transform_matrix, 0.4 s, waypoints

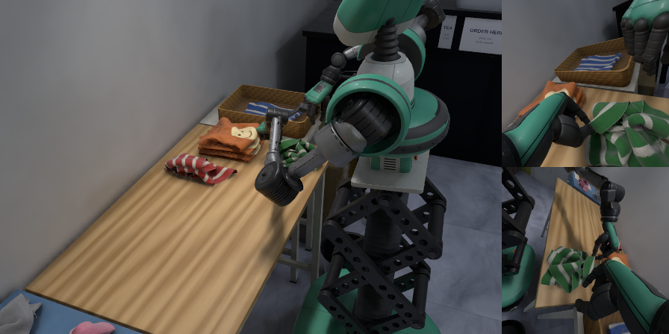R 275 -316 114, 0 0 -100, 53 85 0, 14, tips 15 27 125, 15 67 125, 6 44 74, -10 40 66, -21 39 60. L 388 -181 67, -11 -21 -97, -71 70 -7, 0, tips 16 -41 123, 16 -55 125, 7 -45 63, -11 -43 56, -22 -41 51. Base. Camera -95 1291 978, 31 -78 -55, -94 -35 -3
right matrix: -0.846 0.533 0.002 0.275 0.533 0.846 -0.003 -0.316 -0.004 -0.002 -1.000 0.114; gripper: 0.014; thumb: 0.015 0.027 0.125; index: 0.015 0.067 0.125; middle: 0.006 0.044 0.074; ring: -0.010 0.040 0.066; little: -0.021 0.039 0.060
left matrix: -0.699 -0.706 -0.111 0.388 -0.678 0.704 -0.212 -0.181 0.228 -0.073 -0.971 0.067; gripper: 0.000; thumb: 0.016 -0.041 0.123; index: 0.016 -0.055 0.125; middle: 0.007 -0.045 0.063; ring: -0.011 -0.043 0.056; little: -0.022 -0.041 0.051
base: 0.000 0.000 0.000

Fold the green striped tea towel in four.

right thumb: 0.015 0.026 0.125; index: 0.015 0.068 0.125; middle: 0.006 0.043 0.074; little: -0.022 0.039 0.059
left matrix: -0.650 -0.756 -0.079 0.387 -0.744 0.655 -0.133 -0.171 0.152 -0.027 -0.988 0.117; thumb: 0.020 -0.071 0.107; index: 0.023 -0.023 0.107; middle: 0.006 -0.045 0.063
